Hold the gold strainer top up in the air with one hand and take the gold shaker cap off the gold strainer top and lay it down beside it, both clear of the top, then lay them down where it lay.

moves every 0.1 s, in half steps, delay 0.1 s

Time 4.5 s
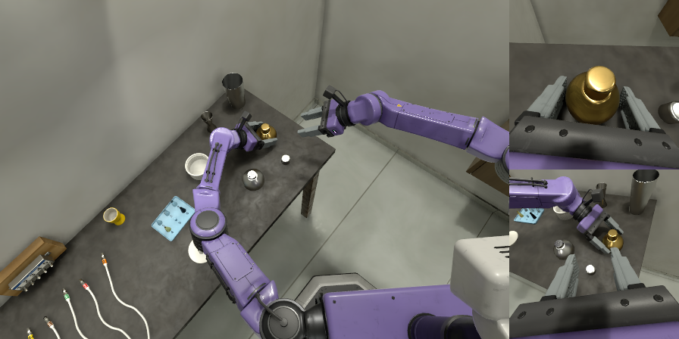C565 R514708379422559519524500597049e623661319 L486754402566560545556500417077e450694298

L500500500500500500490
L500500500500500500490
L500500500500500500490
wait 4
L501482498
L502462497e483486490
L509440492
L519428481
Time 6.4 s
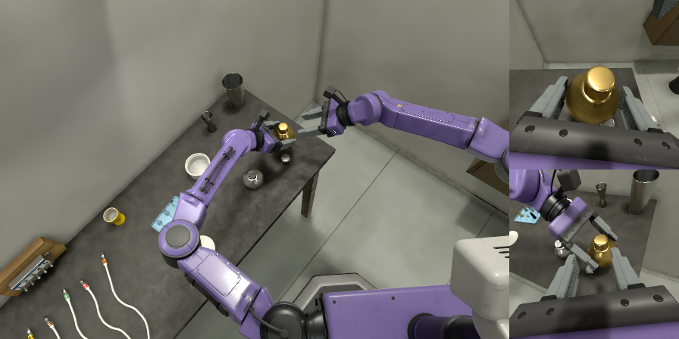C565 R514708379422559519524500597049e623662319 L504731386566560545557500418077e437678285

hold
L510492490
hold
hold
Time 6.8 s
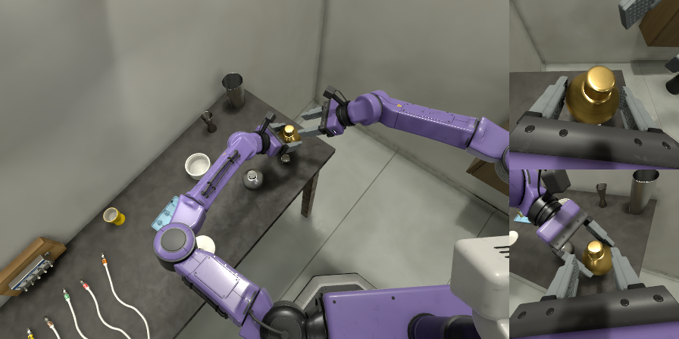C565 R514708379422559519524500597049e623661319 L507729383566560545556500417077e436676284

hold
R485512504
R468524509
R451538513
R443542517
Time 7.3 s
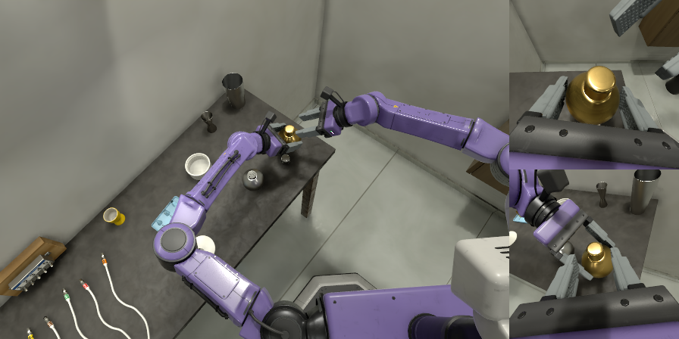C565 R511711380422559519524500597049e619664319 L507729383566560545556500417077e436676284

R447540515
R456534512
R470524507
R482516504 L501500498
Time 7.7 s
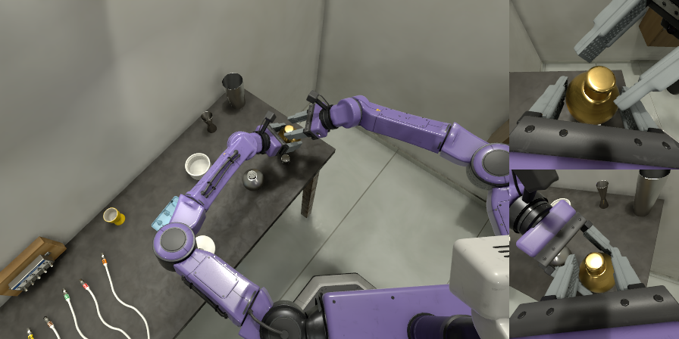C565 R503717382422559519524501597049e611670320 L507729383566560545556500417077e436676284

R490506503
hold
hold
R500500500500500500460
